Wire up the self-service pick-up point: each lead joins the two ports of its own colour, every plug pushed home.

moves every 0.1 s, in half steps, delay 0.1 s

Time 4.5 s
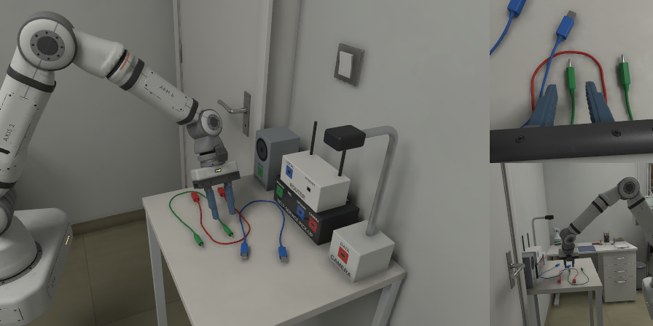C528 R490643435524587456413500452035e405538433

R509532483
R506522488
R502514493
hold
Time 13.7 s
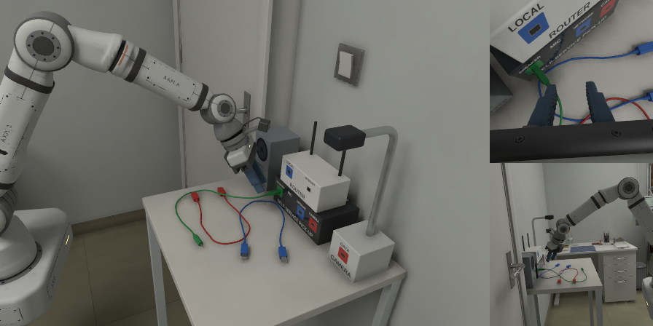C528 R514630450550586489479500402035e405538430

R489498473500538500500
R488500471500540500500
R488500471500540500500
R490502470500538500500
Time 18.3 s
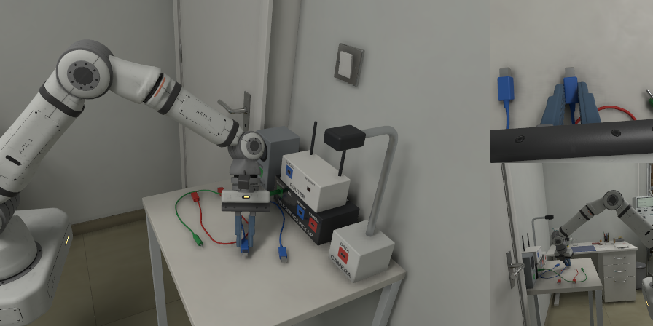C528 R503648414503587450400500493016e422549428

R505480506499462498500
R506482508499462498500
R507482510500462500500
R508486511500462500500
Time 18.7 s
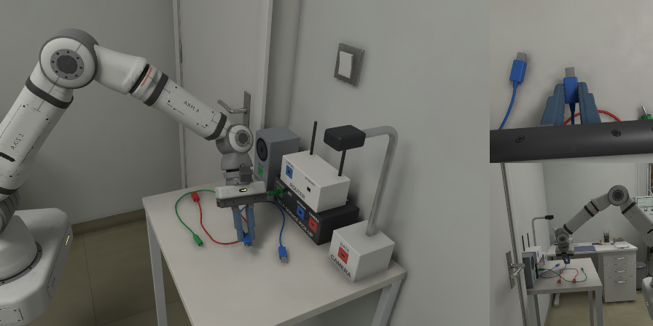C528 R504644415517586452406500467016e416544427

R510486510500462500500
R511488512499462498500
R512490513499462498500
R512492516500462500500
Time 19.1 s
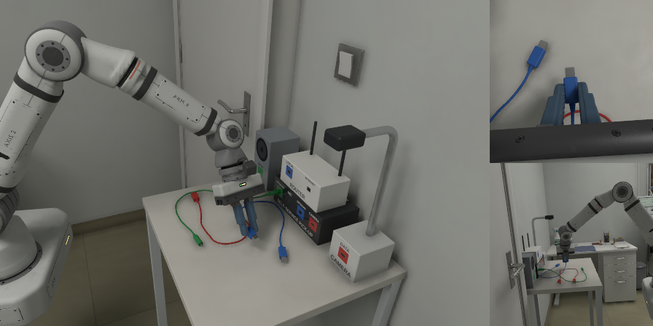C528 R506641417529586459419500442016e411541426

R511492514500462500500
R512492513500462500500
R514494515499462498500
R514496515499462498500
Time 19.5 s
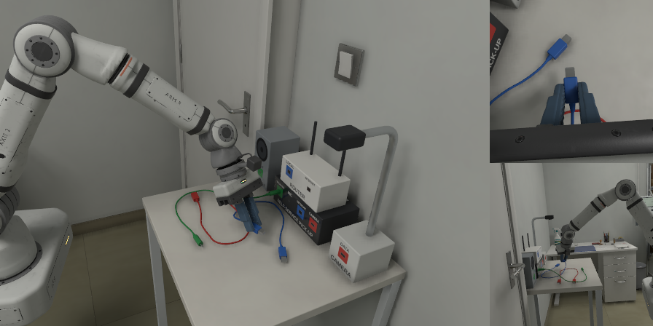C528 R509639421540586468438500422016e408539425

R514496515500462500500
R514496515502462499500
R514498515502462499500
R514498515499462498500
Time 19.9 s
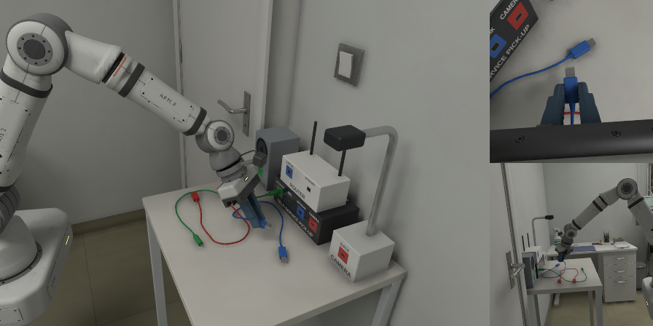C528 R512639423547586479459500409016e406538423

R514500515499462498500
R514500515500462500500
R515502513500462500500
R515502513499460498500
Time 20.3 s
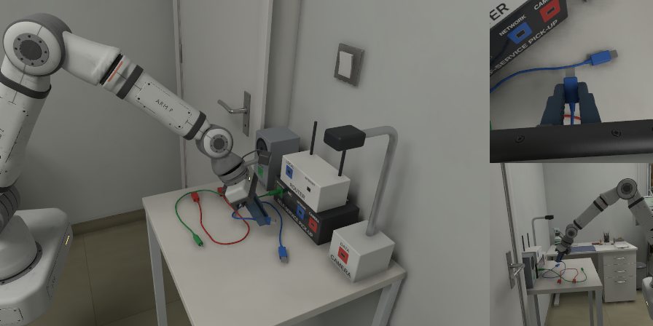C528 R515639427552585494489500401016e407538421

R512504513499460498500
R514504515500460500500
R515506513500462500500
R514508512500462500500
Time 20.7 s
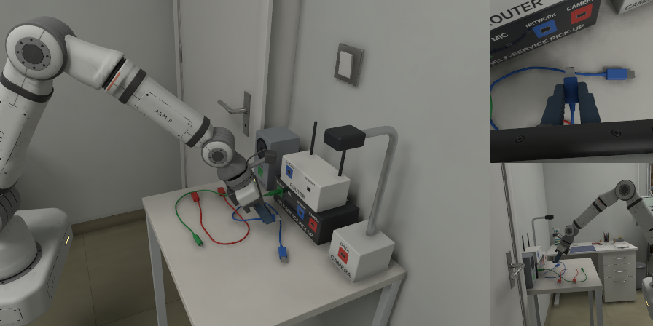C528 R518639430552585509517500401016e409539419

R511508512500464500500
R510506507500474497500
R508504504500484497500
R502502503500492500500
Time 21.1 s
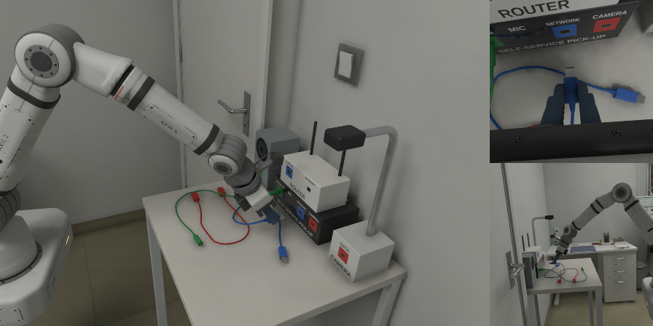C528 R521641432548585521540500408016e413542417

R501502502500496500500
hold
hold
R510500503
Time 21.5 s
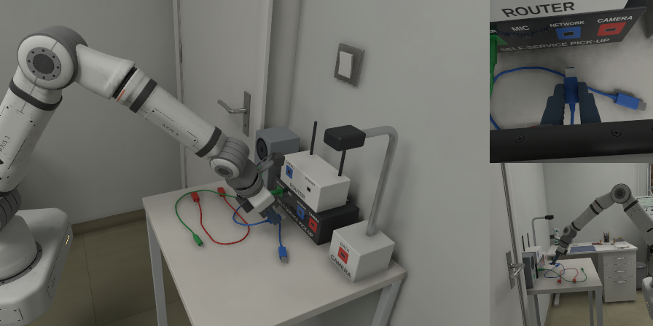C528 R521642432548585523544500410016e414542417

R520500507498500501500
R528502511
R531500514
R528500514
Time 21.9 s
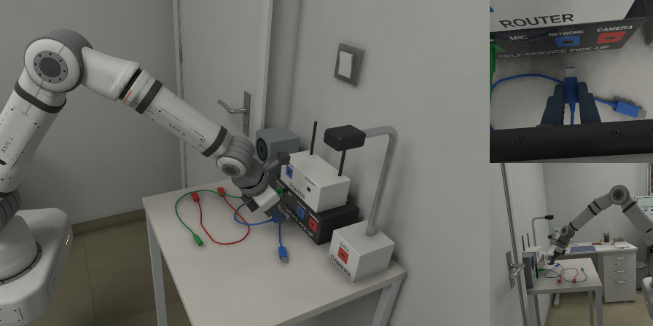C528 R524642433547585523543500410016e417544418

R524498512
R520498510
R519498508
R519500508
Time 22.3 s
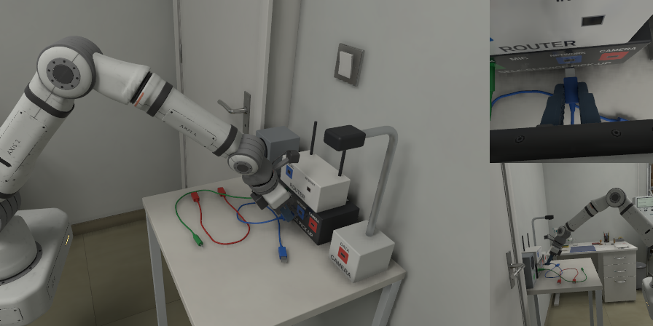C528 R530642436547585523543500410016e421547419

R520500510
R522498513
R525500513
R520500510
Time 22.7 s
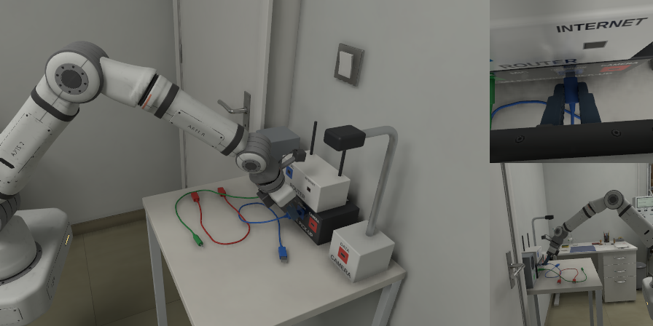C528 R534642438547586522543500410016e424549420

hold
hold
R504500502
R497500500
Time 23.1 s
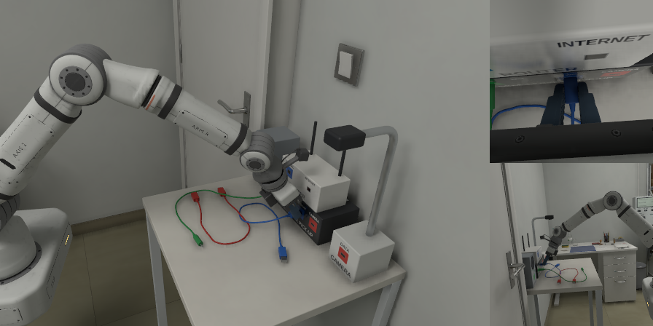C528 R535642438546586522544500410016e425550420

hold
hold
R497500500500500500519
hold
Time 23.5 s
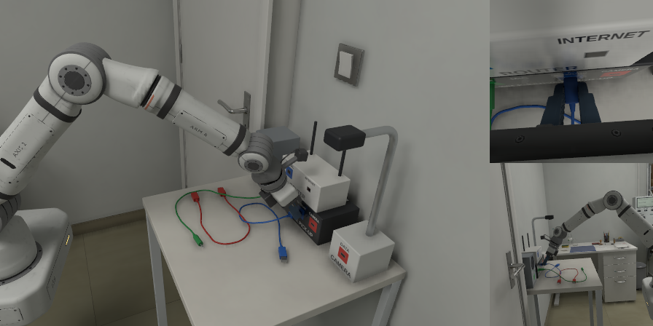C528 R535642438547585523544500410016e424550420

hold
hold
hold
hold
R488484494500498500500
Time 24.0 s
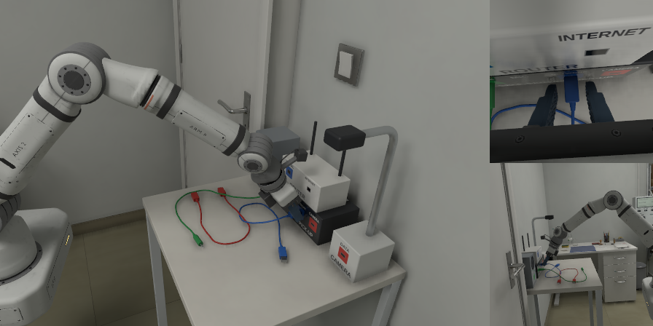C528 R535642438547585523544500410035e424550420

R474468489500494500500
R466456491500482500500
R464458499500470500500
R464466509500462500500
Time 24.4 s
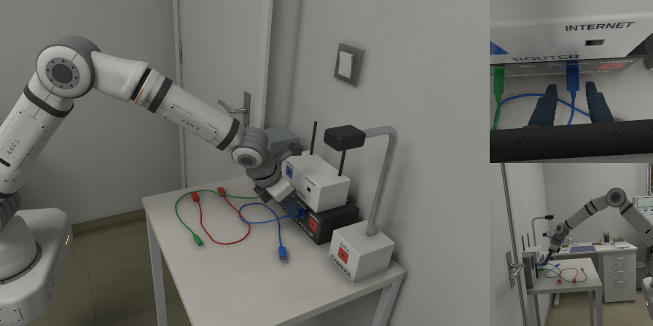C528 R530637437546585525549500413035e419546418

R460476520498460501500
R459482526498460501500
R459488529498462501500
R457492530501462502500
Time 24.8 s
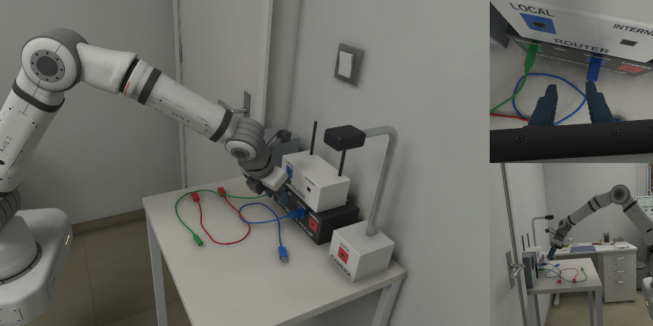C528 R522631440537585537571499430035e415543417

R459494532501460502500
R460498533498460501500
R460500533498460501500
R460502533500462500500
